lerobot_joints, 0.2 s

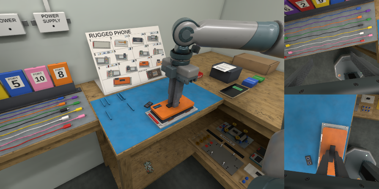R joints 131 64 -115 123 111 -92 -39, 459 -356 51, 0 0 -100, -100 -6 0, 17. L joints 145 35 -123 92 132 -94 44, 554 248 227, 0 0 -100, 0 -100 0, 128. Torso joints 463. Base. Head -28 34. Camera 132 -42 385, 73 -39 -56, -47 -88 0
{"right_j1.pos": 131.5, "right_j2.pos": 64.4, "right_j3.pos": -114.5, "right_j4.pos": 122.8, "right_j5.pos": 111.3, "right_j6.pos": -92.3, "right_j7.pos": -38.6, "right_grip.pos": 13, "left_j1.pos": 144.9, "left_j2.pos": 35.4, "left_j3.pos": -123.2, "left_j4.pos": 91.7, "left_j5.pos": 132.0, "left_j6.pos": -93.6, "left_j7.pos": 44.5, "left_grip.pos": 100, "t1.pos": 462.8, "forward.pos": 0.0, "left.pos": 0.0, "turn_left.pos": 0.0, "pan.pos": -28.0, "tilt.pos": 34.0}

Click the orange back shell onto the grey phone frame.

{"right_j1.pos": 130.7, "right_j2.pos": 65.1, "right_j3.pos": -114.7, "right_j4.pos": 123.4, "right_j5.pos": 110.5, "right_j6.pos": -91.5, "right_j7.pos": -38.7, "right_grip.pos": 8, "left_j1.pos": 144.9, "left_j2.pos": 35.4, "left_j3.pos": -123.2, "left_j4.pos": 91.7, "left_j5.pos": 132.0, "left_j6.pos": -93.6, "left_j7.pos": 44.5, "left_grip.pos": 100, "t1.pos": 462.8, "forward.pos": 0.0, "left.pos": 0.0, "turn_left.pos": 0.0, "pan.pos": -28.0, "tilt.pos": 34.0}
